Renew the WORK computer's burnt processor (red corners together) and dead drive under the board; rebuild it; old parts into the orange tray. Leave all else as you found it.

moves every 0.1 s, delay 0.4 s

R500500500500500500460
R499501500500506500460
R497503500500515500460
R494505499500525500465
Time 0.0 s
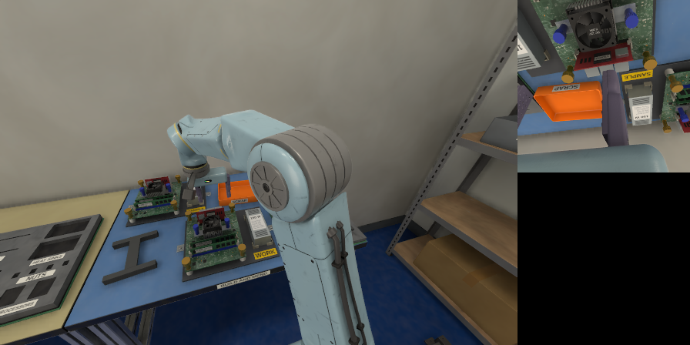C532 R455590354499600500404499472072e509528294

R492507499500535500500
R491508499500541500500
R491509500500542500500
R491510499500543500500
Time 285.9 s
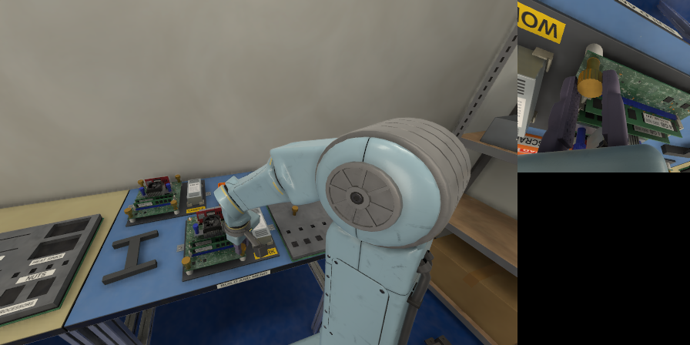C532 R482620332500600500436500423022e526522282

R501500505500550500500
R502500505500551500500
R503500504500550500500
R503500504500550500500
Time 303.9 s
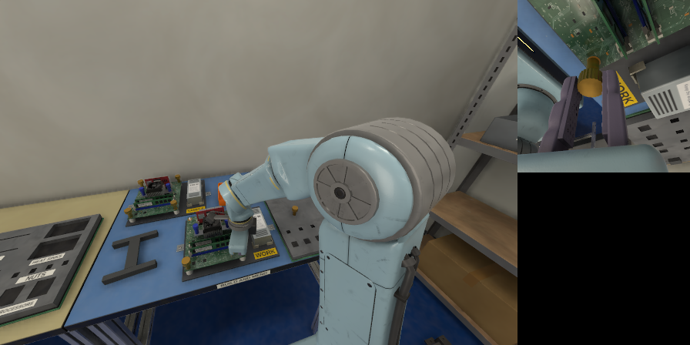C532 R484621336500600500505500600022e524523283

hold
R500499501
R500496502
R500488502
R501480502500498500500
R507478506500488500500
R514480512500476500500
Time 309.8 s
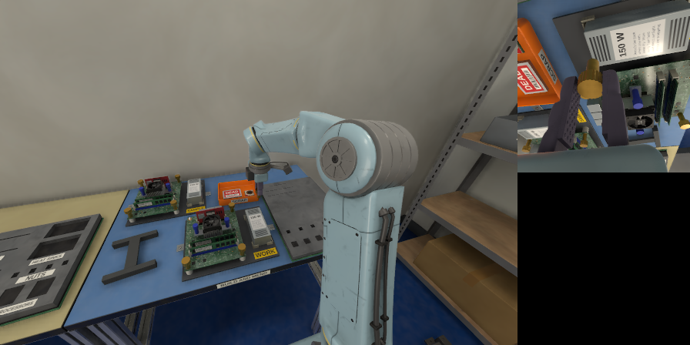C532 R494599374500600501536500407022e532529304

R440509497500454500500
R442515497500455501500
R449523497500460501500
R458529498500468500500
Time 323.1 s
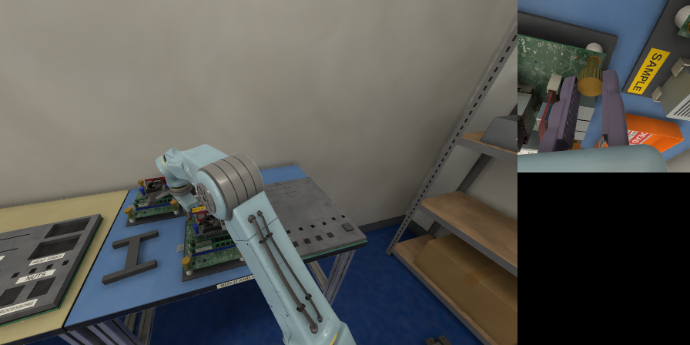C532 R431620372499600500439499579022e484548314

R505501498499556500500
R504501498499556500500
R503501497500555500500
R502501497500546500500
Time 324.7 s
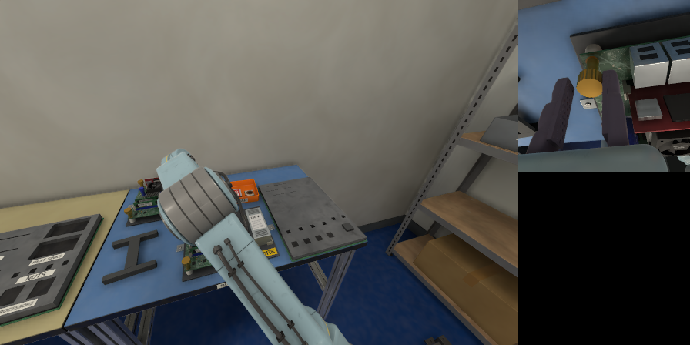C532 R435620370499600500595501531029e474548302

R497500505500454500500
R495500504500449500500
R495500503500447500500
R494500502500447500500
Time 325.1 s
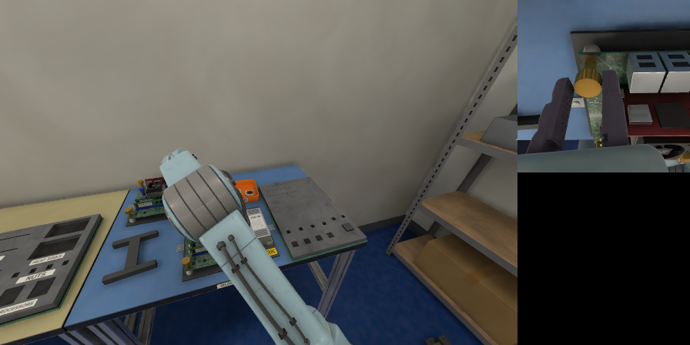C532 R436620371499600500585501552029e475548303

R494500501500447500500
R493500499500447500500
R494500498500447500500
R494500497500448500500
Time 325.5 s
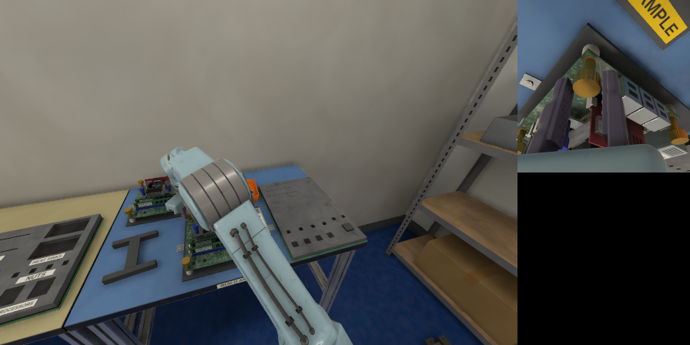C532 R434620373499600500525500597029e479548308

R495500496500448500500
R496500495500447500500
R497500494500447500500
R498500494500448500500
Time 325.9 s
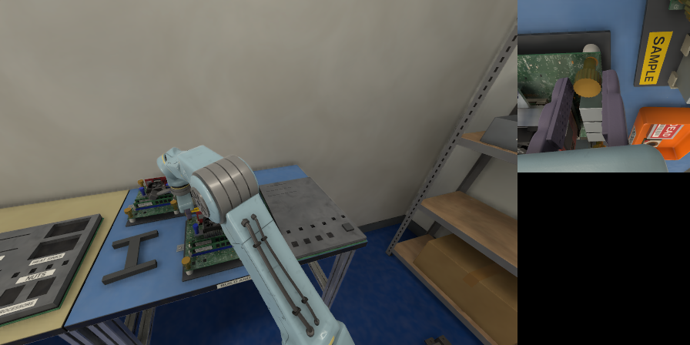C532 R431620372499600500447499585029e482548312

R500500494500448500500
R501500494500447500500
R502500494500447500500
R503500494500448500500
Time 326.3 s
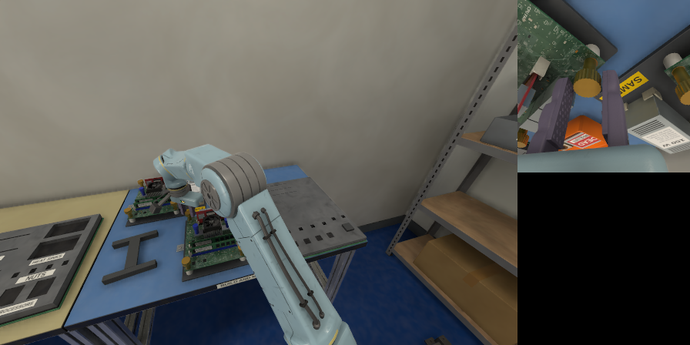C532 R429620370499600500402499521029e485548315

R504500495500448500500
R505500498500458500500
R504500501500470500471
R502500501500483500500
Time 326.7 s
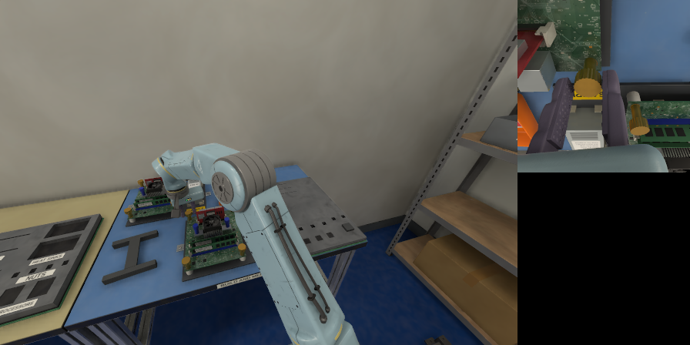C532 R430620368499600500417499444029e490547318

hold
hold
hold
hold
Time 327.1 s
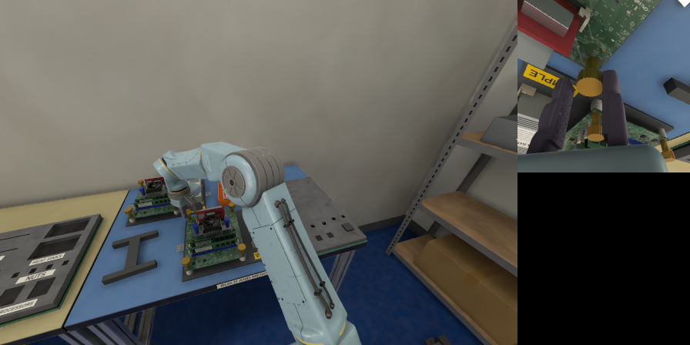C532 R431620367499600500460499408026e494546320

hold
hold
R500501501500511500500
R499501501500524500500
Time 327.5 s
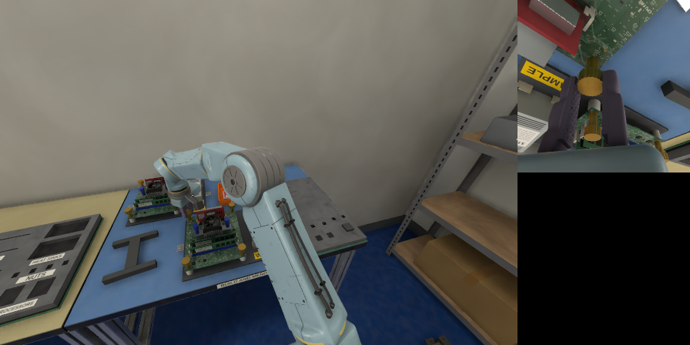C532 R432620367499600500462499407022e494546320

R498501502500538500500
R498501503500549500500
R498501504500553500500
R499501504500554500500
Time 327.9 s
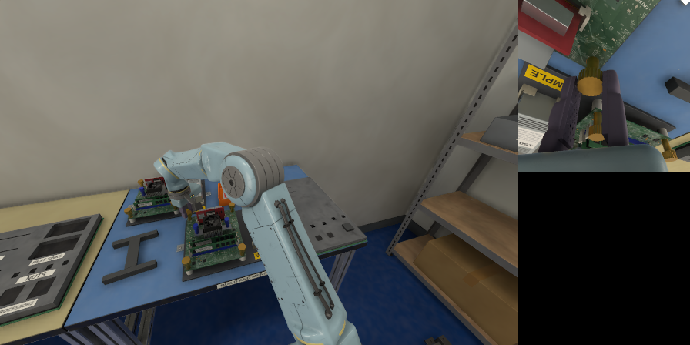C532 R431620367499600500452499412022e494546320

R500501505500554500500
R501501505500554500500
R501501505500555500500
R502501504500554500500
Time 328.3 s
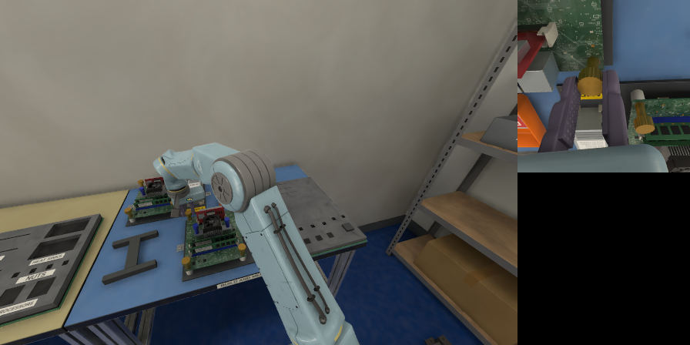C532 R430620369499600500406499466022e490547317

R503501504500555500500
R503501503500551500500e494501496
R503501502500543500500
R502501501500532500500
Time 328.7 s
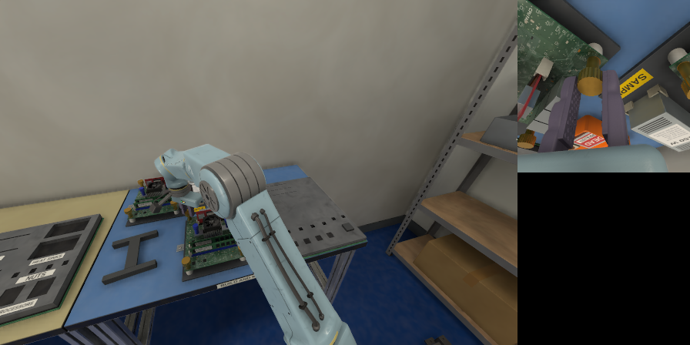C532 R430620371499600500411499546022e485547314

R502501501500522500500
R501501501500516500500
R501501501500518500500
R502501500500522500500
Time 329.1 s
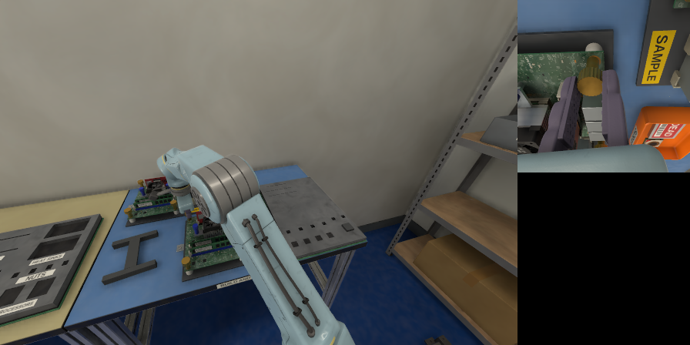C532 R432620372499600500461500592022e482548312

R502501500500525500500
R502501500500525500500
R502501500500525500500
R502501500500525500500
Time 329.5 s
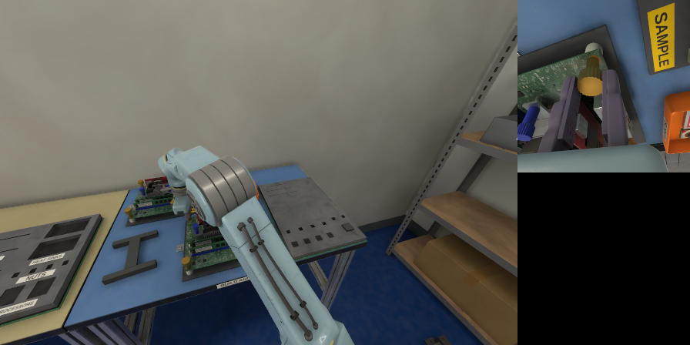C532 R432620372499600500489500599022e481548311

R502501500500525500500
R502501500500525500500
R500500500500498500500
hold
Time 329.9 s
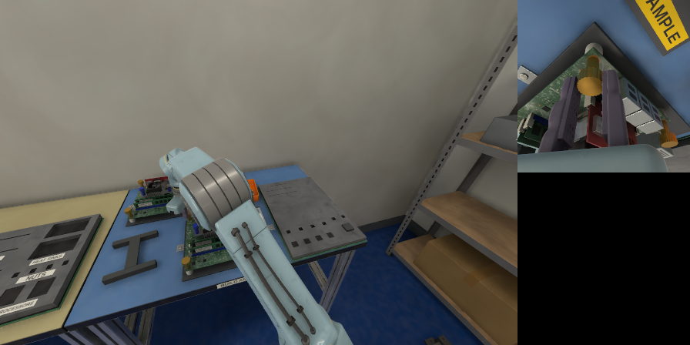C532 R433620372499600500527500596022e479548308

hold
hold
hold
R500500500500499500510
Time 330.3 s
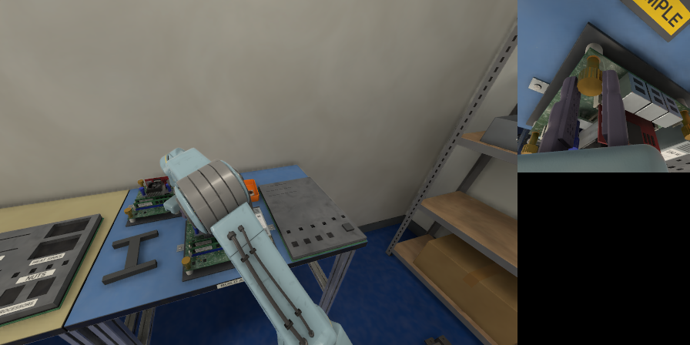C532 R434620372499600500540500592022e478548307

hold
hold
hold
hold
hold
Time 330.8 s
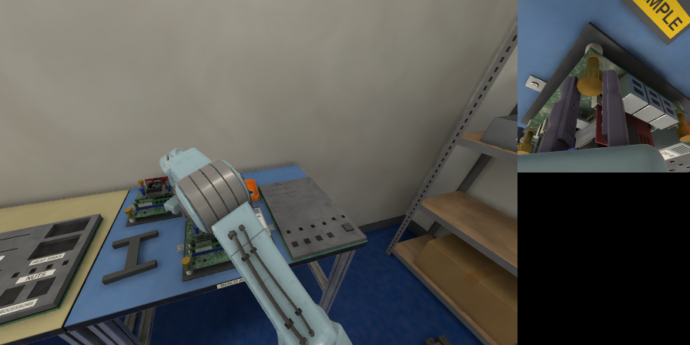C532 R434620372499600500539500592024e478548307

R500499501
R501496502
R501490502
R501482501
R500471500
R501462499
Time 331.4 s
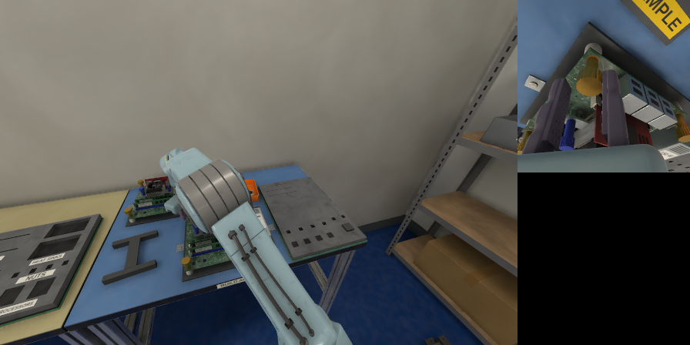C532 R434620372499600500538500592032e478548307

R502458492
R504461484500500500540
R506468473
R508479468
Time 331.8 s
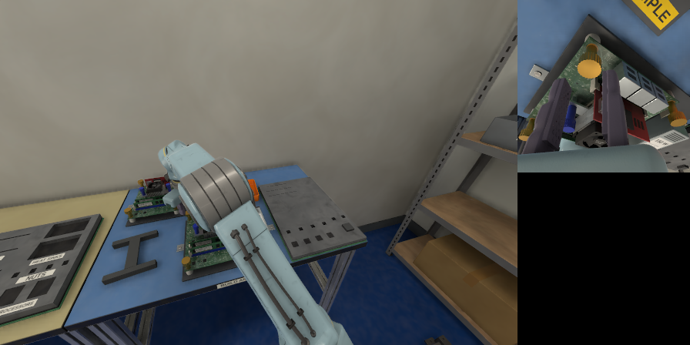C532 R434612372499600500538500592032e480546307

R507488473
R505494482
R502499491
hold
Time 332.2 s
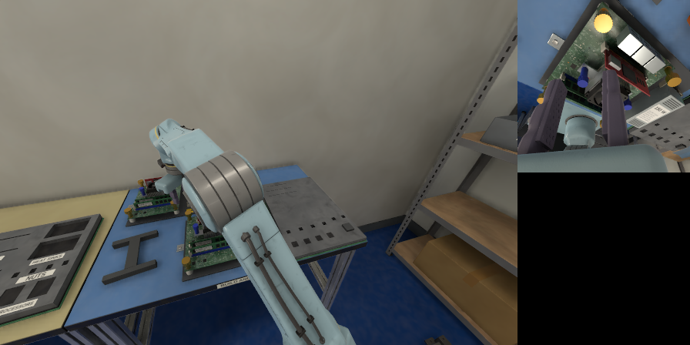C532 R436595365499600500538500592041e485540300

hold
hold
hold
R500500500
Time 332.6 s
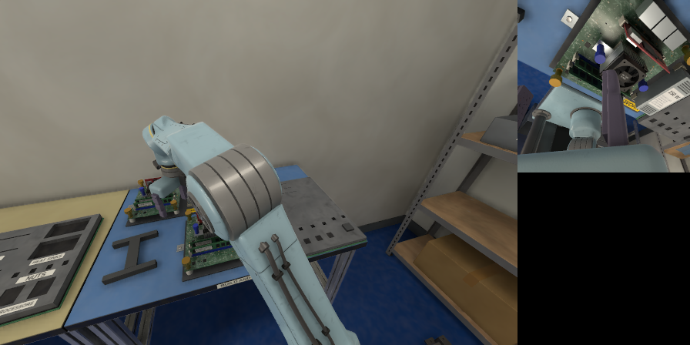C532 R438592357499600500538500592072e489535294

hold
hold
hold
hold
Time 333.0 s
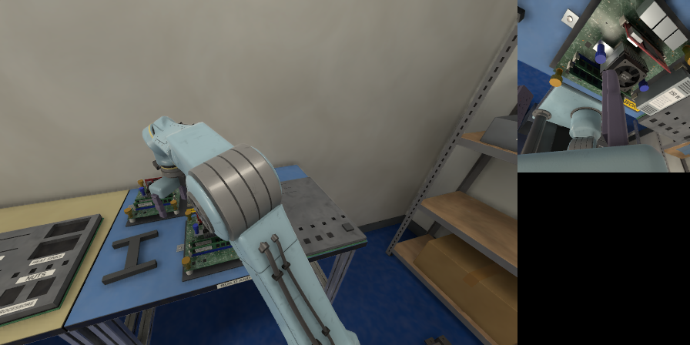C532 R438592357499600500538500592072e489535294

hold
hold
hold
hold
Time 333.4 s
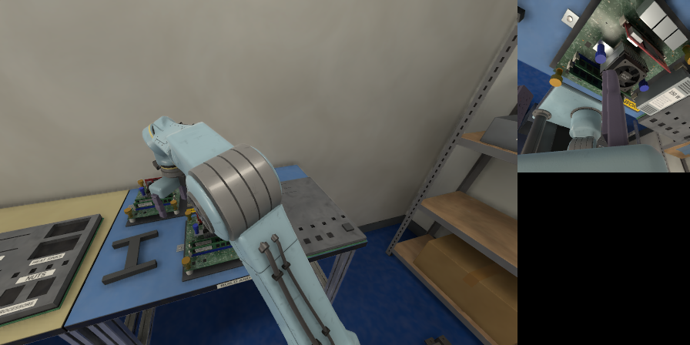C532 R438592357499600500538500592072e489535294

done
